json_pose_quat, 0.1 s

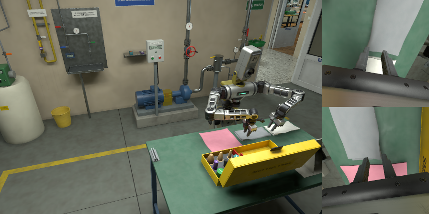R 392 -126 80, -22 11 -97, 97 -1 -22, 30. L 394 92 81, -22 -10 -97, -97 1 22, 30. Base. Camera 1442 -1098 1037, -84 24 -49, 28 96 -2
{"right": {"position": [0.392, -0.126, 0.080], "rotation": [0.118, -0.708, -0.695, 0.042], "gripper": 0.030}, "left": {"position": [0.394, 0.092, 0.081], "rotation": [0.115, 0.703, -0.701, -0.043], "gripper": 0.030}, "base": [0.000, 0.000, 0.000]}

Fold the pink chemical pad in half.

{"right": {"position": [0.385, -0.126, 0.103], "rotation": [0.088, -0.709, -0.699, 0.015]}, "left": {"position": [0.388, 0.092, 0.104], "rotation": [0.089, 0.704, -0.705, -0.013]}}
